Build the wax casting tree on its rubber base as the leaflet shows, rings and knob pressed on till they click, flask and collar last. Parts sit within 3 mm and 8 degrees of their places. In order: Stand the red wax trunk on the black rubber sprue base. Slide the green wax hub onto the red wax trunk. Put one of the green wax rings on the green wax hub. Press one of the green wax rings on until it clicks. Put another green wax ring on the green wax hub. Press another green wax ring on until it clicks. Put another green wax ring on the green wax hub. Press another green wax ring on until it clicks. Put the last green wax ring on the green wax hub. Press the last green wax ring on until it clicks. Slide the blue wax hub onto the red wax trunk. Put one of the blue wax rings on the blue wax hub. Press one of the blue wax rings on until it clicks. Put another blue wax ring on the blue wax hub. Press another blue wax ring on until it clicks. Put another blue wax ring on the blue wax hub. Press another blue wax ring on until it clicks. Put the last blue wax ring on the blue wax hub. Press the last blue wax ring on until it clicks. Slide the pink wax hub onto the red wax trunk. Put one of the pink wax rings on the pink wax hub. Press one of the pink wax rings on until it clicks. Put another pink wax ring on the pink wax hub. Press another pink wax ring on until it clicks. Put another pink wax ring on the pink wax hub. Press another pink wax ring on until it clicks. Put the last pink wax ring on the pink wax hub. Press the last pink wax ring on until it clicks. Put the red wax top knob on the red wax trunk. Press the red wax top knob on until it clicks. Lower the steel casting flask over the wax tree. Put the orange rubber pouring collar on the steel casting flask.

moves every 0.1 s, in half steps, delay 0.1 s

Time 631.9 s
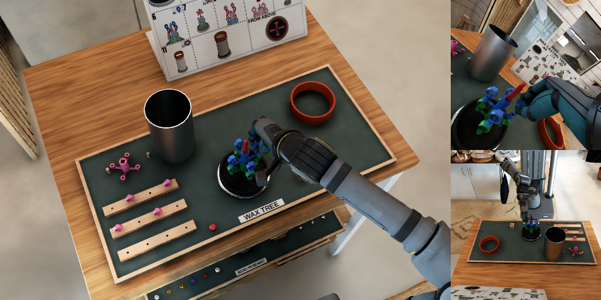C562 R513708368482597515464479591002t513531604i520545606m505546605e592678281

R504512495498498516500
R502514494498498510500
R501514496
R502514494499502502500
hold
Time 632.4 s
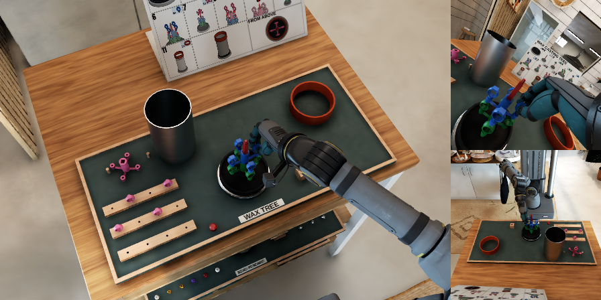C562 R513710367472595514466477591002t513531604i520545606m505546605e596681281

hold
Rt499500500
hold
hold
hold
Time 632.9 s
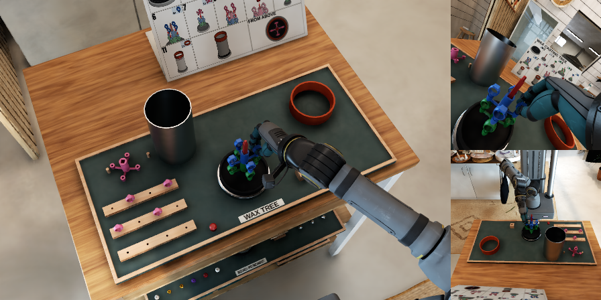C562 R513710367472595514467477591001t513532604i520545606m505546605e596681280

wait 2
R501502496
Rt500499500i500501500m500501500
Rt500498500i500502500m500502500
Rt500497500i500503500m500503500
Rt500496500i500504500m500504500
R501500496t500489501i500511500m500508500
Rt500487501i500509500
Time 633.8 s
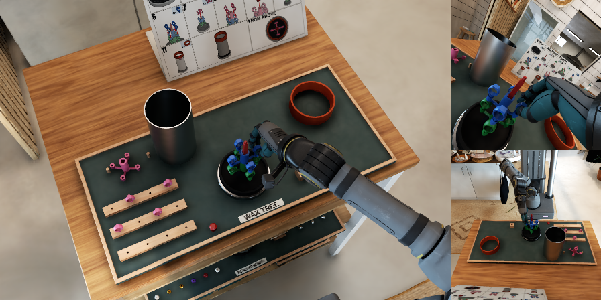C562 R513710367472595514467477591005t513530603i520548605m505549605e596681280

Rt500487501m500505501
Rt500495501
Rt500502500
Rm500501500
R501500496
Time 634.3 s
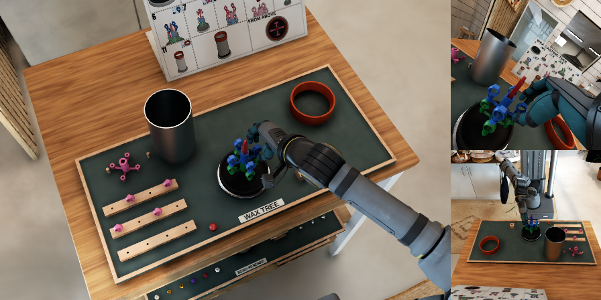C562 R513710367472595514467477591025t513518605i520557606m505556606e596681280

Rt500502500
R501490496
R502476494e489500528
R501468498499500497500
R499472504497500492500
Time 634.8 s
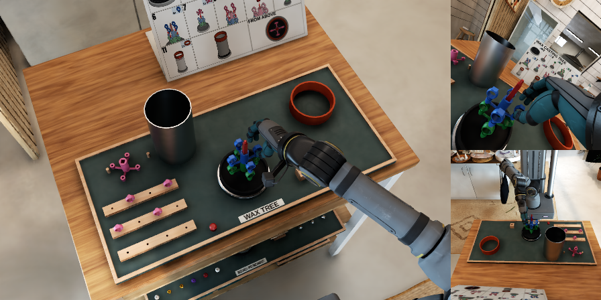C562 R513708367472595514467477591022t513522605i520557606m505557606e596681280

R496480511493500484500
R494490515489500479500
R494496515489500479500
R496500511492500482500
R498500506496500488500
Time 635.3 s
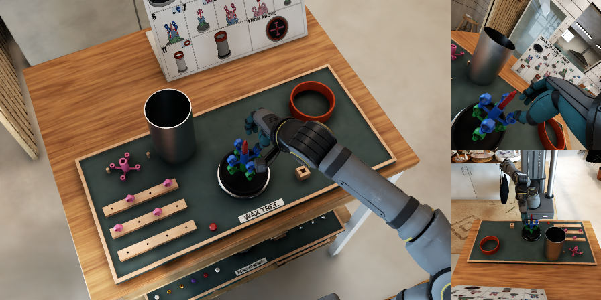C562 R512704370484598508464487592022t513522605i520557606m505557606e590678286

R502500501498502493500
hold
hold
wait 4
R502508494
R504514495497500501500
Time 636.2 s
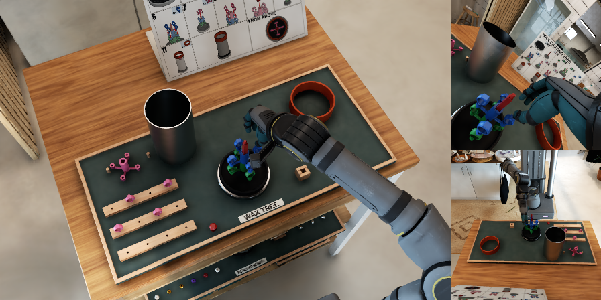C562 R512704371488599507464489593022t513522605i520557606m505557606e586676287

R504518495
R504518495
R502520494
R502522494
R502522494t501495501
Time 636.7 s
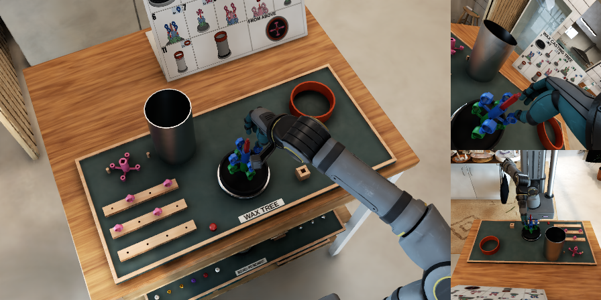C562 R512706371488599506464490593018t512526604i520557606m505557606e587676287

R502518494
R501508496t501491502
R501496496t500490503
R501486498t500489503
R501478496t501490502e484500526
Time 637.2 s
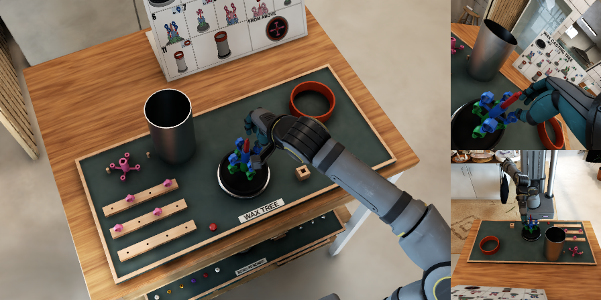C562 R512706371488599506465490593019t513526603i520557606m505557606e587676287

R501480496
Rt500502500
R501496496t499505499
hold
Rt500503499
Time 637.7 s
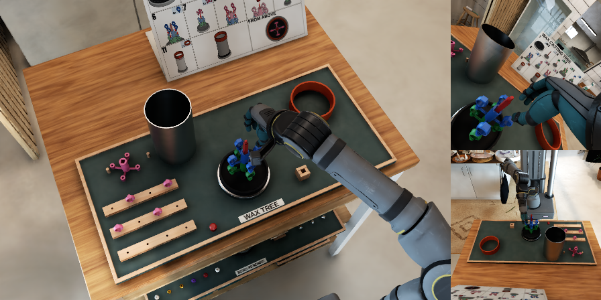C562 R512703371488599506464490593025t513519605i520557606m505557606e586676288

hold
hold
R501478496
R498456495t500498500i500501500m500501500
R484438496499502504500
R467440496496504509500t500499500i500501500
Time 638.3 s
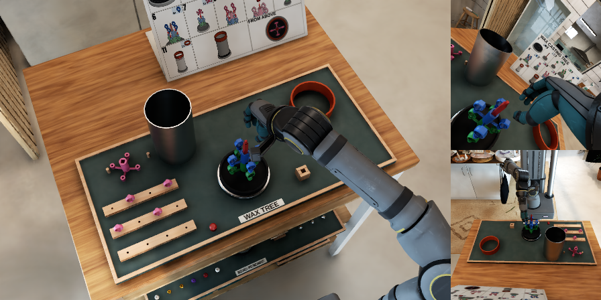C562 R512698371488599506465490593023t513521604i520557606m505557606e585675288

R439462487495506513500e443486538
R413488475494508517500e440486535
R395514462494510517500e441484526
R388530452493512519500e439482519
R385542447492512521500e438482517
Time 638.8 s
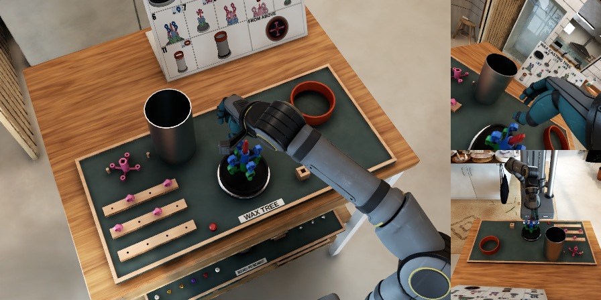C562 R495693368479598502471491595025t513521604i520558606m505558606e577672291

R388546446492512521500e434484515
R386548450492512521500e427486517
R387550454492512521500
R384550468491512522500
R385554481491510522500
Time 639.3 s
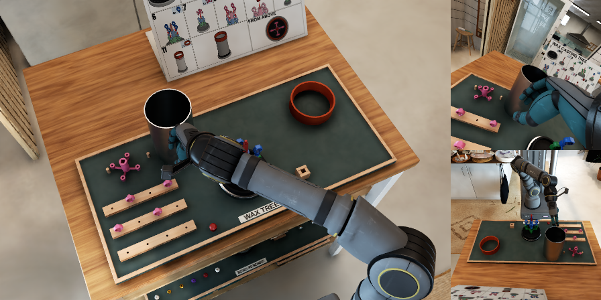C562 R469703358466594499481494598025t513521604i520558606m505558606e564667291

R385556503491510522500
R391560522492510521500
R400566543492512521500
R416572556493512519500
R442568550497508514500
